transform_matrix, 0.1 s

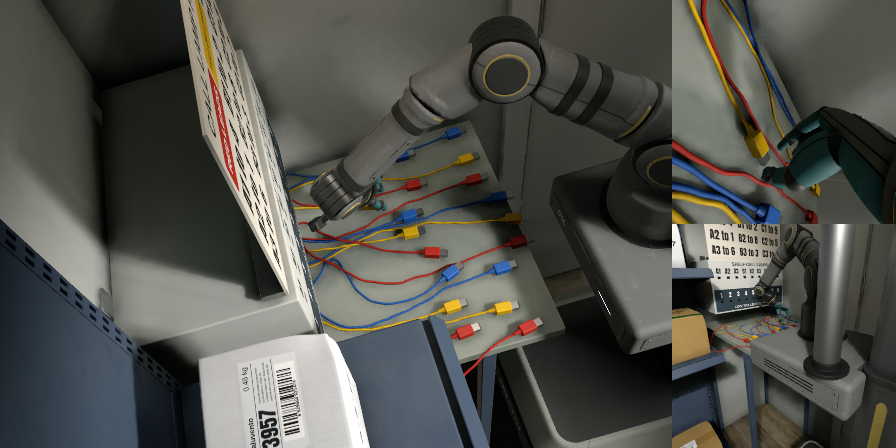R 439 -209 863, -37 6 -93, -15 -99 0, 15, tips 13 20 104, 13 58 105, 5 36 62. Base. Camera 509 484 1883, 2 -55 -84, -96 23 -17
matrix: 0.915 -0.155 -0.372 0.439 -0.143 -0.988 0.059 -0.209 -0.377 -0.001 -0.926 0.863; gripper: 0.015; thumb: 0.013 0.020 0.104; index: 0.013 0.058 0.105; middle: 0.005 0.036 0.062
base: 0.000 0.000 0.000

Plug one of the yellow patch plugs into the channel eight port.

matrix: 0.918 -0.155 -0.364 0.440 -0.144 -0.988 0.057 -0.209 -0.369 0.001 -0.930 0.866; index: 0.012 0.058 0.105; middle: 0.005 0.037 0.062
